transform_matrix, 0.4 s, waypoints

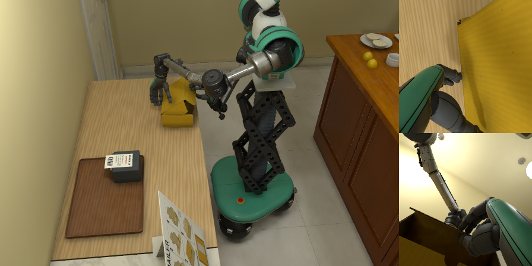R 361 20 1012, 95 17 27, -28 2 96, 4, tips 15 41 122, 21 58 124, 4 60 126, -14 61 124, -27 59 109. L 499 57 980, -17 59 -79, -44 67 59, 96, tips 15 12 123, 19 -105 124, 4 -106 125, -13 -107 122, -28 -105 102. Base. Camera 474 1592 2126, -7 -75 -66, -100 9 0
right matrix: -0.159 -0.276 0.948 0.361 0.985 0.016 0.170 0.020 -0.062 0.961 0.270 1.012; gripper: 0.004; thumb: 0.015 0.041 0.122; index: 0.021 0.058 0.124; middle: 0.004 0.060 0.126; ring: -0.014 0.061 0.124; little: -0.027 0.059 0.109
left matrix: -0.880 -0.444 -0.171 0.499 -0.452 0.671 0.588 0.057 -0.146 0.595 -0.791 0.980; gripper: 0.096; thumb: 0.015 0.012 0.123; index: 0.019 -0.105 0.124; middle: 0.004 -0.106 0.125; ring: -0.013 -0.107 0.122; little: -0.028 -0.105 0.102
base: 0.000 0.000 0.000

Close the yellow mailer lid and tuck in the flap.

right matrix: -0.162 -0.013 0.987 0.360 0.987 0.001 0.162 0.020 -0.003 1.000 0.013 0.998; gripper: 0.023; thumb: 0.015 0.027 0.124; index: 0.020 0.070 0.125; middle: 0.004 0.067 0.124; ring: -0.013 0.071 0.122; little: -0.027 0.069 0.109
left matrix: -0.879 -0.444 -0.176 0.496 -0.457 0.675 0.580 0.055 -0.138 0.590 -0.796 0.979; thumb: 0.015 0.013 0.123; index: 0.025 -0.107 0.124; middle: 0.004 -0.107 0.125; little: -0.028 -0.104 0.103
